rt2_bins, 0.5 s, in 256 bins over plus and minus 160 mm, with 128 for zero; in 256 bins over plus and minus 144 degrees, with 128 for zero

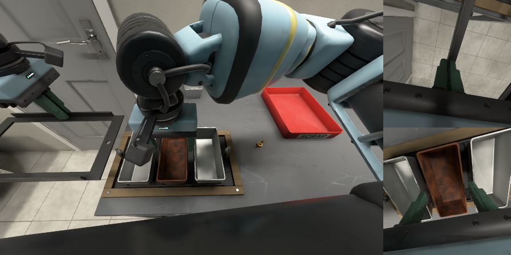R 366 24 85, -1 0 -100, 8 100 0, 77. L 476 303 118, 1 0 -100, -100 8 -1, 4. Base. Head -6 53. Camera 212 -8 362, 60 -6 -80, -11 -99 0

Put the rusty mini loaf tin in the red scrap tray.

0 129 128 108 128 128 128 77 128 128 128 128 128 128 255 128 128 128 128 128
